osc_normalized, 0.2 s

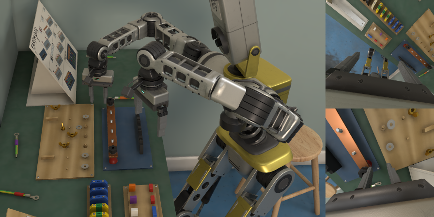R 326 -440 64, 1 0 -100, 80 -59 1, 40. L 402 46 311, 0 0 -100, 0 -100 0, 110. Base. Camera 999 986 1152, -46 -67 -58, -84 54 4

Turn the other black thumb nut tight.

[-0.072, -0.046, 0.000, 0.000, 0.000, 0.000, 0.25, 0.000, 0.000, 0.000, 0.000, 0.000, 0.000, -1.00, 0.000, -0.002, -0.001]
